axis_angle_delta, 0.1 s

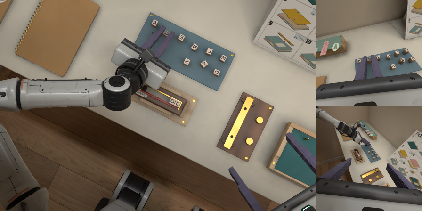R 391 -78 252, 42 69 -59, 85 -53 -1, 128. L 567 238 60, 76 -7 -64, -9 -100 0, 14. Base. Camera 306 126 1303, 8 4 -100, 46 -89 0

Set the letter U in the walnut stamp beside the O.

left position: -1.1 -0.5 1.4; rotation: 0.00 0.00 -1.00 5.5; gripper: 1.1
base: 0.0 0.0 0.0
